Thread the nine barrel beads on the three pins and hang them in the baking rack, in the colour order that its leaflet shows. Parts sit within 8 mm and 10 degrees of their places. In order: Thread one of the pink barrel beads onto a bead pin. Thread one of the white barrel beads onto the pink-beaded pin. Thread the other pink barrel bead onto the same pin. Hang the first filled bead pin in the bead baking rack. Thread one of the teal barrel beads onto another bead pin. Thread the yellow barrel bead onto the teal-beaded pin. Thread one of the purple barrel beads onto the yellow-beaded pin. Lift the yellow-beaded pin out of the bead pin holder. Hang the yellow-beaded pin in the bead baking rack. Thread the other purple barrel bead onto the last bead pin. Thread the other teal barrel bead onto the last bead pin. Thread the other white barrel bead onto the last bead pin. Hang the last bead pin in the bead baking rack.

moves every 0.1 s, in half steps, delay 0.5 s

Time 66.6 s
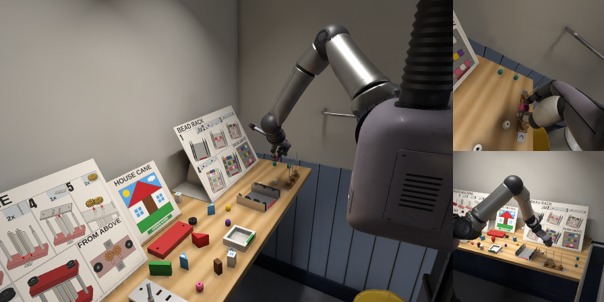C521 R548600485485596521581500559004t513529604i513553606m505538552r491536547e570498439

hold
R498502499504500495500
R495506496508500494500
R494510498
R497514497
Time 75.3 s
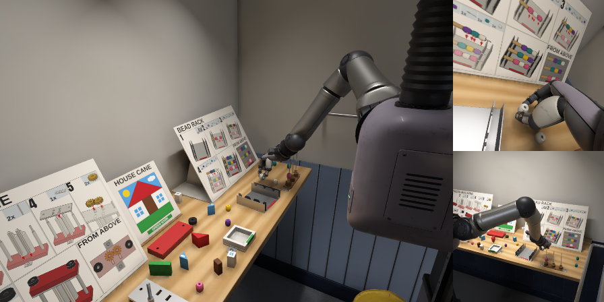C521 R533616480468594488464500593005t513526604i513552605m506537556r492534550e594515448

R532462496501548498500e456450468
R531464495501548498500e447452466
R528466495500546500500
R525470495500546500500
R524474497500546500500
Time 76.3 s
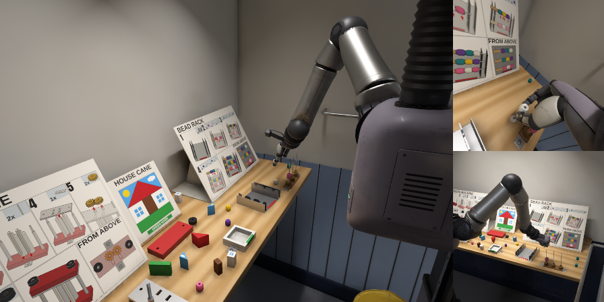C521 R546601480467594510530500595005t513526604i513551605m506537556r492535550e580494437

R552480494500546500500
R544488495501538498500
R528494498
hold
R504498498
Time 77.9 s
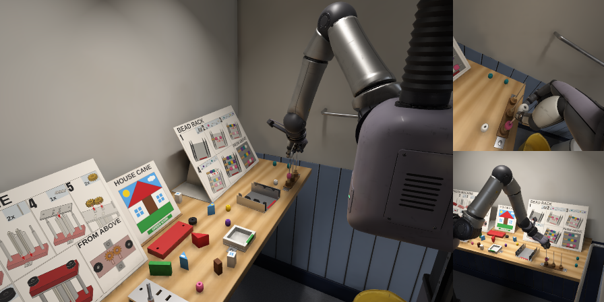C521 R559595480479594528574497567005t513526604i513551605m506537556r492535550e567487428

R500556497
R500546497
R498532499
R498518499
hold
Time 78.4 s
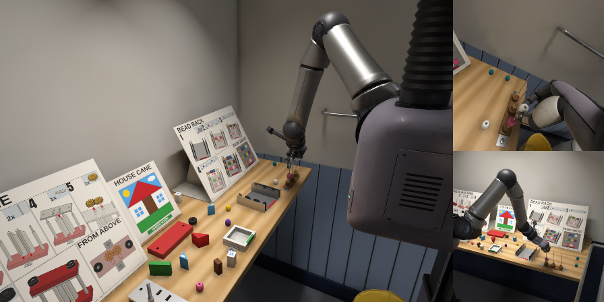C521 R559602480479594528574496567005t513526604i513551605m506537556r492535550e566493433

hold
hold
R501498498
hold
Rt500502499i500497499
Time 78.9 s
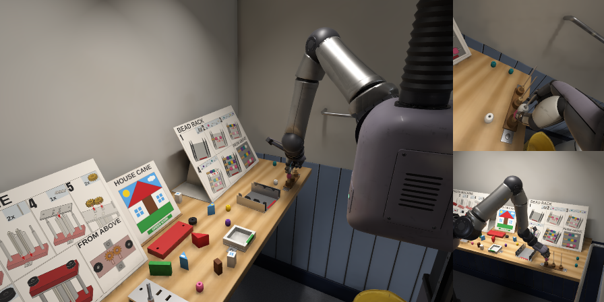C521 R559611480479594528574496567005t513526604i513551605m506537556r492535550e564500439

R500500497t499500500i500499500
Rt500499500i500502500
R498498499t500498500i500503500
R502484494t501496500i500504500
R510460488t500492500i499508500m500500502r500500501
R508430481500494500500t500491500i500510500m500501503r500499503
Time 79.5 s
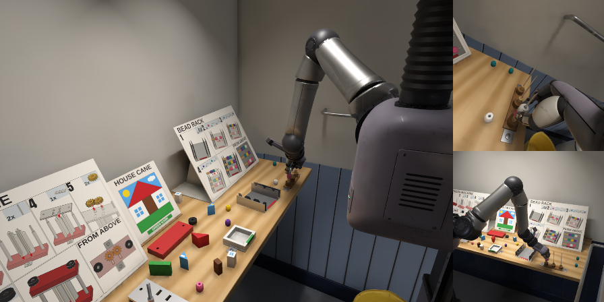C521 R559612480479594528574496567005t513526604i513551605m506537556r492535550e564501439

R498402477500484500500t500493500i500508500r500499504
R475404471500472500500m500499504r500500504e527420428
R445430459500464500500e513442441
R420464446498460499500m500499503r500500501e494470461
R400488436498460499500
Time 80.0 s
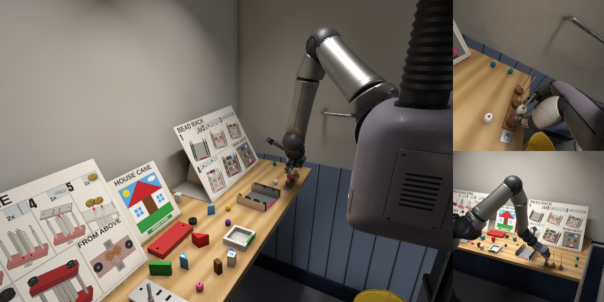C521 R559610479479594528574496567013t513521604i513557606m506537556r492535550e565499438

R386502430498460499500
R383506425500460500500
R384508420500460500500
R388510416500460500500
R393512410497458500500
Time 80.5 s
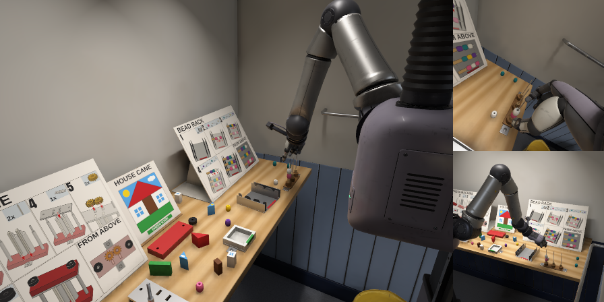C521 R553594472474594524560496580024t513514604i513565605m506536561r492534555e568485425

R400512402497458500500
R409510394497458500500
R420510388497458500500
R432512379497458500500
R443512373497458500500
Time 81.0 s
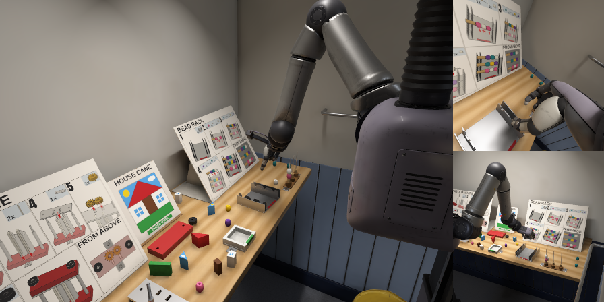C521 R529595457470594516535496594024t513514604i513565605m506536562r492534555e558486421

R455512368499460502500
R463510364499460502500
R470510362498460499500
R473512362498460499500
R473516365498458499500
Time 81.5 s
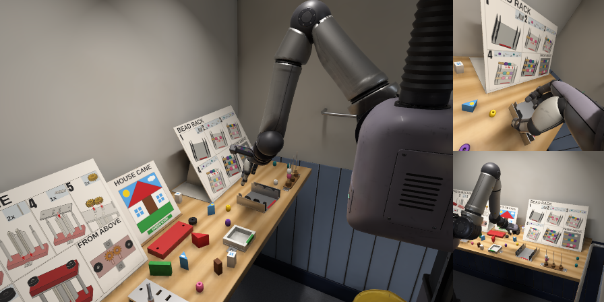C521 R510598435467594504506497600024t513514604i513565605m506536562r492534555e547488414

R469522366497458500500
R461530370497458500500
R453538376497460500500e451548453
R445548383497462500500e447566473
R438556387497462500500e444582495
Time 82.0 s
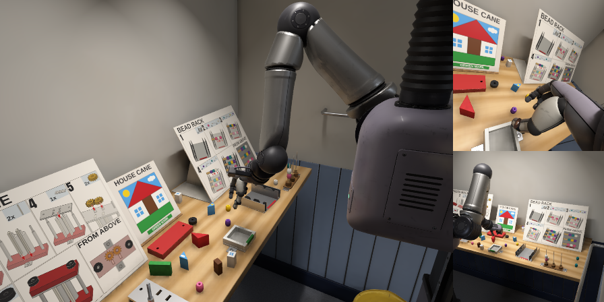C521 R502600407468594494477498597024t513514604i513565605m506536562r492534555e538490403

R439556399497466500500e449590514
R445550417497470500500e459586520
R460536442500478500500e473564514
R477520468
hold
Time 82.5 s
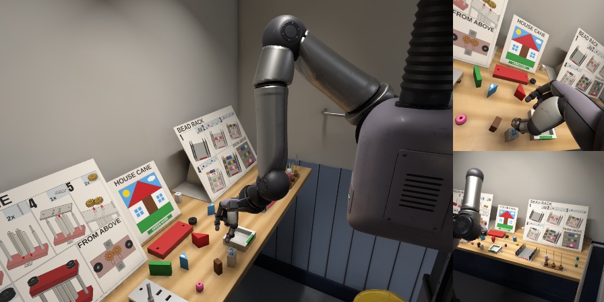C521 R493607380471594484450499586024t513514604i513565605m506536562r492534555e527498393

hold
hold
hold
hold
hold
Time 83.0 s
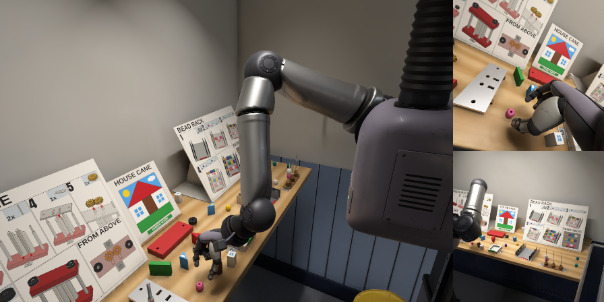C521 R483617364475594478434500575024t513514604i513565605m506536562r492534555e519513394

R502500501
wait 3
R495524496t500504500i500495500e490528502
R489546491t500505500e483558511
R488554490t500505500i500494500e481566510
R491546492t500504500i500494500
R495528496t500504500i500494500
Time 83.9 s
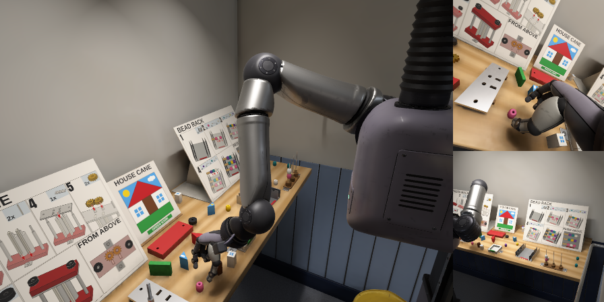C521 R483617363475594478433500575024t513514604i513565605m506536562r492534555e519514395

Ri500494500
Rt500504500i501494500
Rt500504500i501494500
Rt500504500i501494500
Rt499500500i500497499
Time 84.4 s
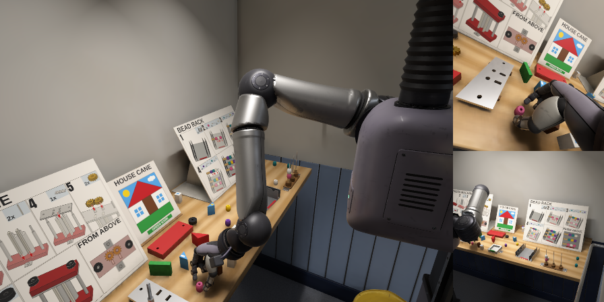C521 R481625362475594478433500575015t513519604i513558606m506536562r492534555e517523396

Rt500504499i500494498
Rt501509497i501491496m500500497r500500498
Rt501513496i502490496
Rr500500498
R501486498i502489496m500500497r500500498
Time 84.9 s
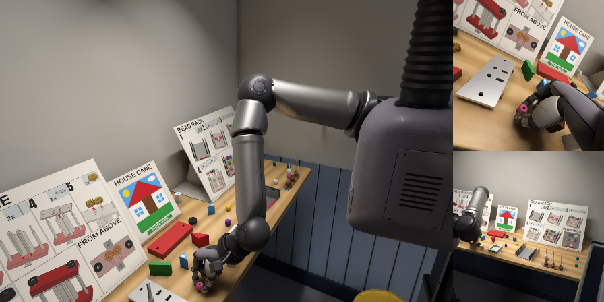C521 R481626362475594478433500575007t513524605i514550606m506536562r492534555e516525396

R501462498t501511497r500500498
R502434510500504500500m500500497r500500498
R508414528500512500500
R514416548500522500500m500500497r500500498
R520438572500532500500
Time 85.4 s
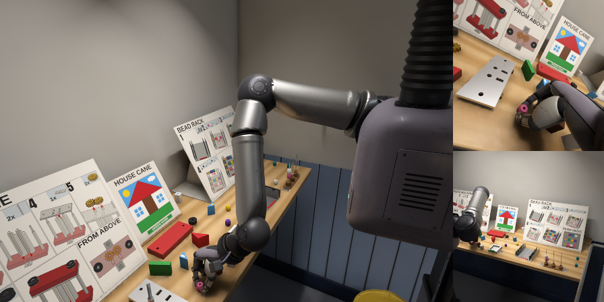C521 R481626362475594478433500575006t513525604i514549605m506537560r492534553e516525396

R526460593500540500500
R529476611500542500500m500501498r500501498
R533482622500542500500
R533484628500540500500
R538484629500540500500
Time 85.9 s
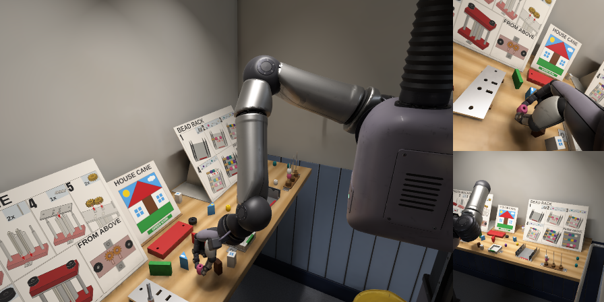C521 R481616365474594479436500577005t513525604i514549605m506537556r492534551e520514400

R539482627500540500500r500501499
R546484625501540498500
R554484622501540498500
R561484617501542498500
R569482613500542500500e576484556
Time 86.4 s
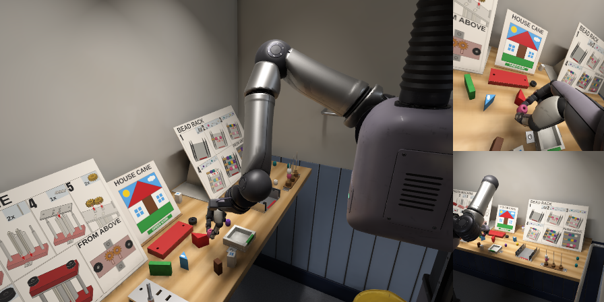C521 R487608389469594487462500593006t513525604i514549605m506538553r492535548e528507412

R574482610502542501500e578486553
R580484607502542501500e582486548
R584484602501542498500e583486541
R586484599501542498500
R590482597501540498500
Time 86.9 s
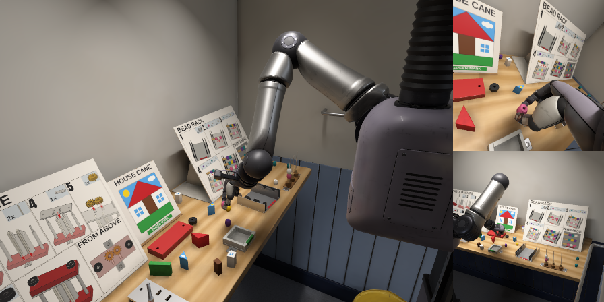C521 R496605413467594495487501599006t513525604i514549605m506538553r492536547e541502425

R594484593501540498500
R596484591501540498500
R598484588501542498500
R598482588500542500500
R601484585500542500500
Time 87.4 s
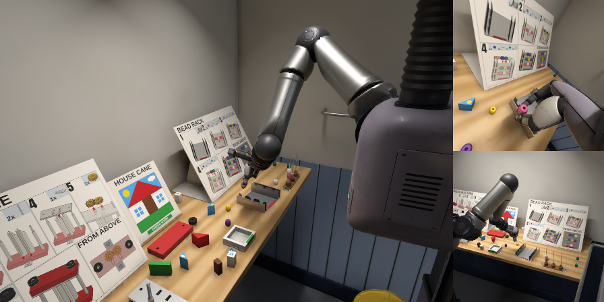C521 R514601439467594507521500598006t513525604i514549605m506538553r492536547e559499435

R602484584500540500500e541470477
R603484582501540498500e503458463
R597482577501536498500t502511497e472454455
R585484567501532498500e457464458
R564486549501524498500e458476469
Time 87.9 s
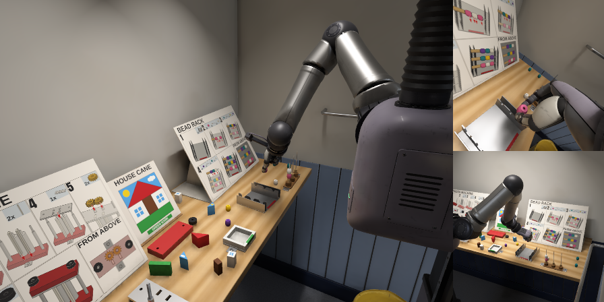C521 R534598459471594516548500588006t513525604i514549605m506538553r492536547e577496438

R536490528e470488483
hold
hold
hold
hold
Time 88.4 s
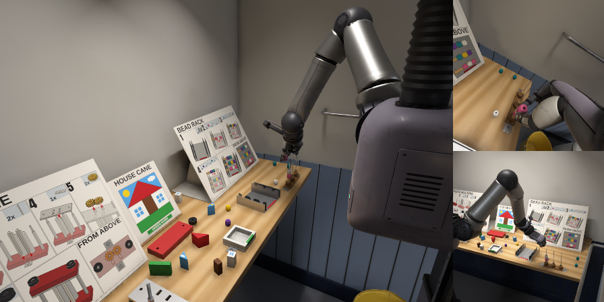C521 R555595476476594522570501572006t513525604i514549605m506538553r492536547e579488432

hold
hold
hold
R497498497
hold
hold
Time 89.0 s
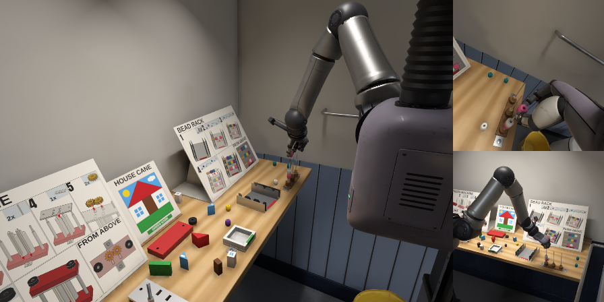C521 R559594480478594524574500567006t513525604i514549605m506538553r492536547e575487429

hold
R501504498506502500500
R503510500510502501500
R501514498
R501516498
R498520499
R498526499
R500540497
R500548497
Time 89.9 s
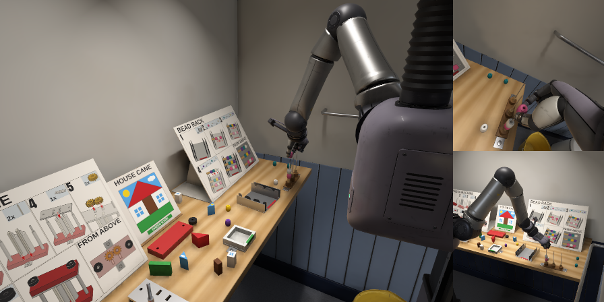C521 R560595480478594527575498567006t513525604i514549605m506538553r492536547e575488430

R500546497
R498532499502500501500
R501518498
hold
hold
